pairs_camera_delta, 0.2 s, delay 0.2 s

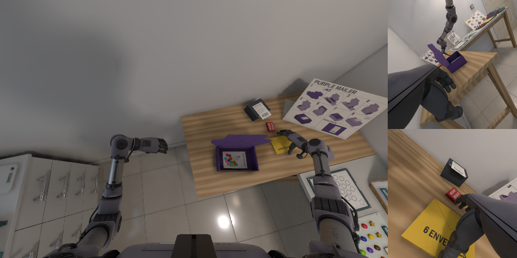R 599 93 860, -1 32 95, -24 -92 31, 96, tips 15 -26 116, 27 119 116, 5 119 117, -18 121 113, -42 111 97. L -191 129 739, 26 34 90, -96 12 24, 42, tips 15 -19 125, 23 -75 126, 5 -75 125, -13 -75 122, -34 -76 109. Base. Head 0 69. Camera 856, 0 -36 -93

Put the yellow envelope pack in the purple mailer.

R: position x=+0 y=+4 z=+10 rotation rx=+0.0 ry=+0.1 rz=+0.0 thumb thumb_x=+0 thumb_y=+2 thumb_z=+1 index index_x=-1 index_y=-9 index_z=+7 middle middle_x=+0 middle_y=-9 middle_z=+7 ring ring_x=+1 ring_y=-9 ring_z=+5 little little_x=+2 little_y=-9 little_z=+6 | L: position x=+0 y=+1 z=+0 grip=-1 thumb thumb_x=+0 thumb_y=+0 thumb_z=+0 index index_x=+0 index_y=+0 index_z=+0 middle middle_x=+0 middle_y=-1 middle_z=+0 ring ring_x=+0 ring_y=+0 ring_z=+0 little little_x=+0 little_y=+0 little_z=+0 | head pan=-0.1 tilt=+0.0
